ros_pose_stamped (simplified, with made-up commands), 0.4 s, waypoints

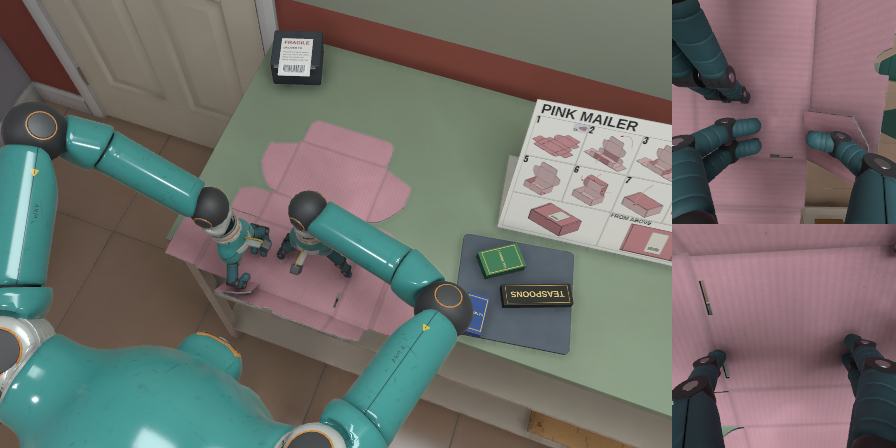R 463 -55 16, 0 0 -100, 1 100 0, 126, tips 0 -74 145, 12 74 146, -12 73 146. L 400 55 38, 0 -23 -97, -100 2 0, 44, tips 0 31 129, 12 -30 131, -12 -30 131. Base. Camera 10 -302 1232, 41 17 -90, 35 -94 -2
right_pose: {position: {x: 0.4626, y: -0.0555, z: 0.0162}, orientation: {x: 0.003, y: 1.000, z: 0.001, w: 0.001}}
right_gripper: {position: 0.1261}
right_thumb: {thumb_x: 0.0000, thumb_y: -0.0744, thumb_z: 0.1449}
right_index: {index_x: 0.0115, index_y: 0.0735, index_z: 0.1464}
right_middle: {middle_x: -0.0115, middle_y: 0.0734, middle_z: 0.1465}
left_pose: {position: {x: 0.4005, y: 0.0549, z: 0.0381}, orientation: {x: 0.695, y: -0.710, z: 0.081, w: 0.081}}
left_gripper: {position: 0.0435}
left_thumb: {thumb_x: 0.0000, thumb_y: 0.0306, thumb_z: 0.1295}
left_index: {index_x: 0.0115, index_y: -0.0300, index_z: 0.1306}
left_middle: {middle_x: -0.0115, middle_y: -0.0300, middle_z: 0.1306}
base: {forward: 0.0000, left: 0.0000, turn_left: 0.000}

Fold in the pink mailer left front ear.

right_pose: {position: {x: 0.4609, y: -0.0561, z: 0.0014}, orientation: {x: 0.001, y: 1.000, z: -0.019, w: -0.005}}
right_gripper: {position: 0.1158}
right_thumb: {thumb_x: 0.0000, thumb_y: -0.0683, thumb_z: 0.1477}
right_index: {index_x: 0.0115, index_y: 0.0687, index_z: 0.1483}
right_middle: {middle_x: -0.0115, middle_y: 0.0695, middle_z: 0.1481}
left_pose: {position: {x: 0.4226, y: 0.1062, z: 0.0513}, orientation: {x: 0.686, y: -0.724, z: 0.050, w: 0.051}}
left_gripper: {position: 0.0449}
left_thumb: {thumb_x: 0.0000, thumb_y: 0.0312, thumb_z: 0.1297}
left_index: {index_x: 0.0115, index_y: -0.0303, index_z: 0.1306}
left_middle: {middle_x: -0.0115, middle_y: -0.0303, middle_z: 0.1306}
base: {forward: 0.0000, left: 0.0002, turn_left: 0.000}
